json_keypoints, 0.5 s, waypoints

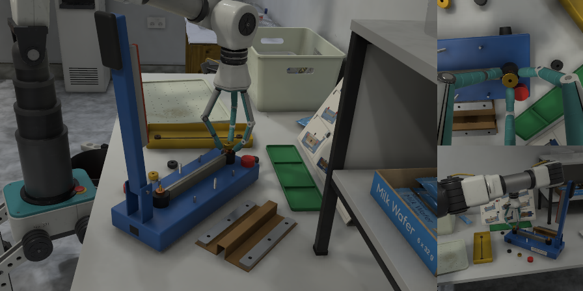R 333 -631 798, 0 0 -100, 98 -18 0, 30, tips 0 -21 199, 19 11 200, -19 11 200. Base. Camera -184 -1440 1282, 46 76 -45, 87 -50 4
{"arm": {"points": [333.0, -631.4, 917.9, 308.6, -626.5, 797.8, 357.9, -635.5, 797.9], "thumb": [0.0, -21.3, 199.3], "index": [18.7, 10.7, 199.8], "middle": [-18.7, 10.8, 200.0]}, "base": [0.0, 0.0, 0.000]}

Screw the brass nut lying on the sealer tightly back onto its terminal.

{"arm": {"points": [333.0, -630.6, 918.4, 321.8, -652.9, 798.4, 344.8, -608.7, 798.4], "thumb": [0.0, -20.6, 199.2], "index": [18.6, 10.7, 199.7], "middle": [-18.2, 10.6, 200.0]}, "base": [0.0, -0.1, 0.000]}
